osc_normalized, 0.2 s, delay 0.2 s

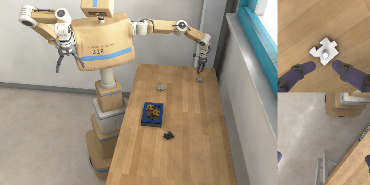R 304 -273 436, 0 0 -100, 0 100 0, 126, tips 0 -74 146, 0 74 147. L 186 741 82, 0 -1 -100, -47 88 -1, 24, tips 0 21 146, 0 -20 146. Base. Camera 1557 -345 1186, -73 29 -62, 37 93 -1

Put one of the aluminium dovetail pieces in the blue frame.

[-0.002, -0.002, 0.000, 0.000, 0.000, 0.000, -1.00, 0.000, 0.000, 0.000, 0.000, 0.000, 0.000, 0.000, 0.000, 0.000, 0.000, 0.000, 0.000, 0.62, 0.000, 0.000, 0.000, 0.000, 0.000, 0.000, 0.000, 0.000, 0.000]
